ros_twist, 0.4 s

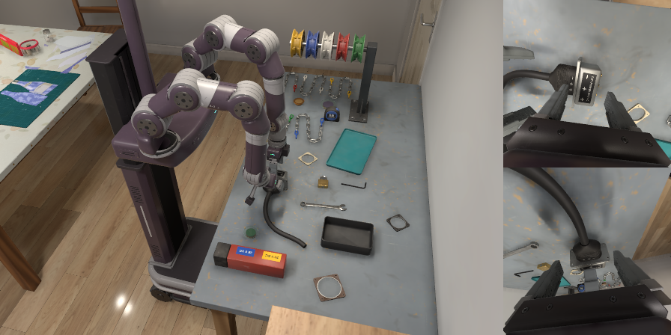R 366 -27 94, 3 57 -82, -100 7 1, 94. L 375 73 91, -1 0 -100, 6 100 0, 68. Base. Camera 646 -1050 1204, -23 68 -69, 96 28 -4

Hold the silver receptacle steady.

right_twist: {linear: {x: 0.000, y: 0.000, z: 0.000}, angular: {x: 0.00, y: 0.00, z: 0.00}}
right_gripper: {position: 0.094}
left_twist: {linear: {x: 0.003, y: -0.005, z: -0.026}, angular: {x: 0.00, y: 0.00, z: 0.00}}
left_gripper: {position: 0.068}
cmd_vel: {linear: {x: 0.000, y: 0.000}, angular: {z: 0.000}}
